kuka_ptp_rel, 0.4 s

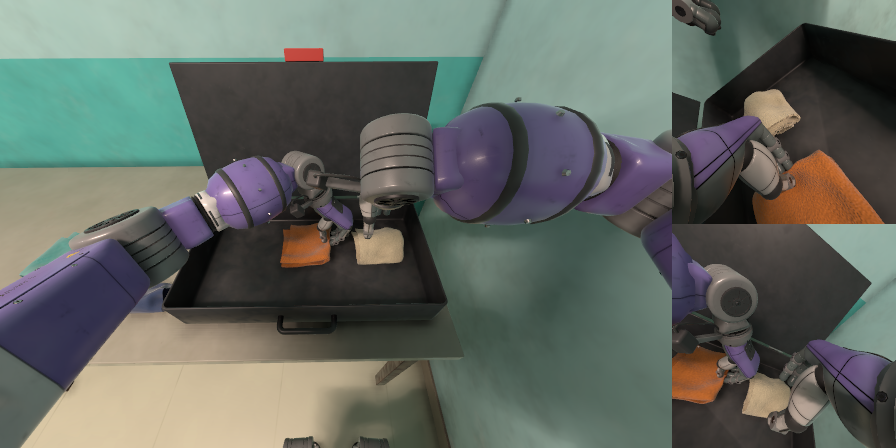R joints 109 34 -85 128 51 -104 102, 451 -66 201, 0 1 -100, 97 -24 0, 48, tips 15 15 124, 21 78 125, 4 78 125, -13 79 122. L joints 87 19 -73 73 78 -72 -43, 528 16 36, 0 25 -97, 0 97 25, 6, tips 15 -32 124, 21 -53 125, 5 -54 125, -13 -56 122. Torso joints 440. Base. Head 0 49. Camera 161 0 520, 66 0 -75, 0 -100 0

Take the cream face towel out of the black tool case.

R: GRIP(48.2)
L: GRIP(37.8)
L: SET_thumb({thumb_x 0.2, thumb_y 6.1, thumb_z -0.4})
L: SET_index({index_x -0.2, index_y -9.4, index_z -1.5})
L: SET_middle({middle_x -1.2, middle_y -8.2, middle_z -0.2})
L: SET_ring({ring_x 0.7, ring_y -6.0, ring_z -1.9})
